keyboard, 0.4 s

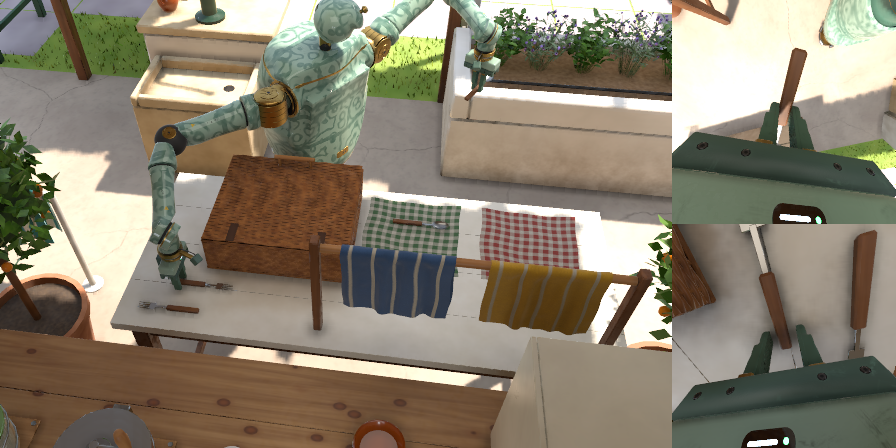R -468 1460 1134, 1 100 0, -15 0 -99, 34. L 492 1259 1830, 0 100 -1, -78 0 62, 15. Base. Camera 1474, 0 73 68, 100 0 0

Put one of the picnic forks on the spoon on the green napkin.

R> f1 w1 x8 L> x6
